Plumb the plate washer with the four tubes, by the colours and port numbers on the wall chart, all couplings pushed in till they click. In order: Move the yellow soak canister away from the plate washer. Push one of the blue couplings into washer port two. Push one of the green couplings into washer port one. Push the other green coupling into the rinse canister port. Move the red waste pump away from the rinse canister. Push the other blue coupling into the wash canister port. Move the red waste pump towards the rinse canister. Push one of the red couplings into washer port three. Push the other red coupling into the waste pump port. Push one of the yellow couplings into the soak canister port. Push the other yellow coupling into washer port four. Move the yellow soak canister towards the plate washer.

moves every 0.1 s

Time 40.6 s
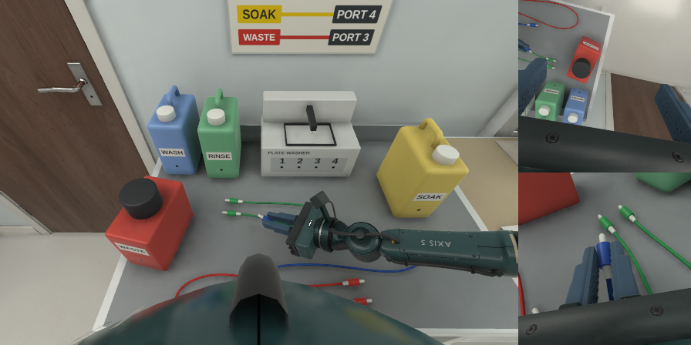C548 R504629331420538546548496587014e610574280 L427493277500600500400500500110e401475216 E500548

R518501524499519501500
R521501525498519500500
R522502525496519499500
R522501525495519498500
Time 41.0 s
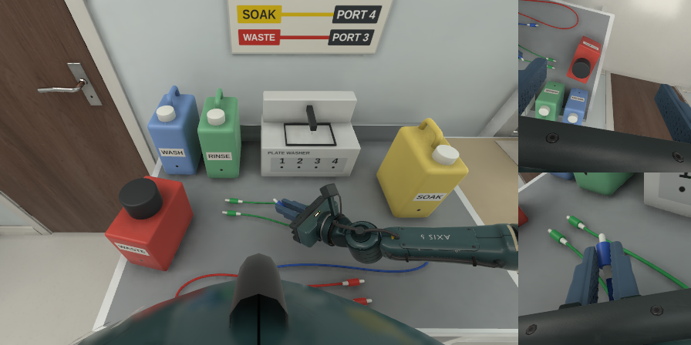C548 R515630344438540568574500567014e610571282 L427493277500600500400500500110e401475216 E500548

R520500524495519498500
R519498523495519498500
R517498521495518498500
R514498520495518498500
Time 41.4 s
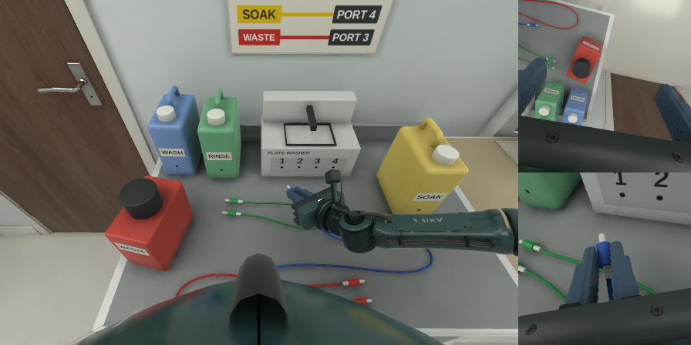C548 R523629353460547579590502544014e607568287 L427493277500600500400500500110e401475216 E500548

R512498521496519498500
R511498520496519498500
R510501518495519498500
R508503517495518498500
